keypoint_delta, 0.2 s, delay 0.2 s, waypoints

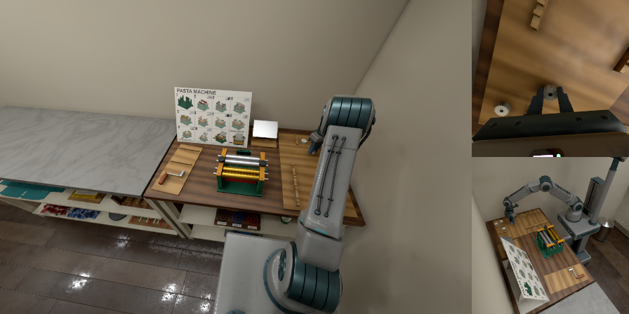R 418 619 587, -6 100 0, -93 -6 -37, 27. Base. Camera 658, 0 75 66, 100 0 0

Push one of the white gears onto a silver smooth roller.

R489488478409491483459483506 B500500500
